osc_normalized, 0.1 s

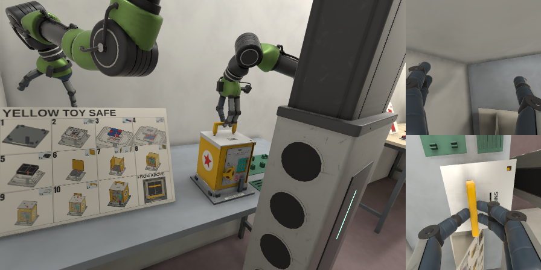R 227 -64 235, -7 1 -100, -98 17 7, 7, tips 0 -12 145, 12 12 147, -12 12 146. L 615 392 260, 52 16 -84, -33 -86 -38, 126, tips 0 75 145, 12 -74 147, -12 -74 147. Base. Camera -242 437 410, 72 -62 -32, -62 -78 11

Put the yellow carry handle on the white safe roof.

[-0.001, 0.001, -0.016, 0.000, 0.000, 0.000, 1.00, 0.000, 0.000, 0.000, 0.000, 0.000, 0.000, 0.000, 0.000, 0.000, 0.000, 0.000, 0.000, 0.000, 0.000, 0.000, -1.00, 0.000, 0.000, 0.000, 0.000, 0.000, 0.000, 0.000, 0.000, 0.000, 0.000, 0.000, 0.000]
